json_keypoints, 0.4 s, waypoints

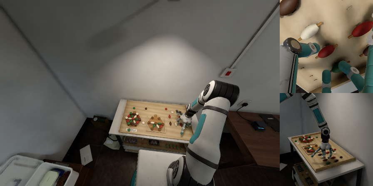R 516 -191 63, 0 0 -100, -1 -100 0, 48, tips 0 -32 146, 109 -35 133, 19 26 146, -18 26 147, -112 -36 129. Base. Camera 24 194 954, 70 7 -71, 10 -99 0
{"arm": {"points": [515.8, -190.6, 182.6, 516.1, -156.8, 62.6, 515.5, -224.5, 62.6], "thumb": [0.0, -31.8, 146.4], "index": [109.0, -35.0, 132.8], "middle": [18.6, 26.2, 146.4], "ring": [-18.3, 25.7, 146.6], "little": [-112.3, -36.4, 129.2]}, "base": [0.0, 0.0, 0.000]}

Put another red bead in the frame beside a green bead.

{"arm": {"points": [515.4, -190.7, 157.1, 515.6, -169.5, 37.1, 515.3, -212.0, 37.1], "thumb": [0.0, -18.2, 146.5], "index": [112.7, -36.1, 129.1], "middle": [10.8, 15.1, 146.5], "ring": [-10.1, 13.8, 146.7], "little": [-112.4, -36.4, 129.1]}}
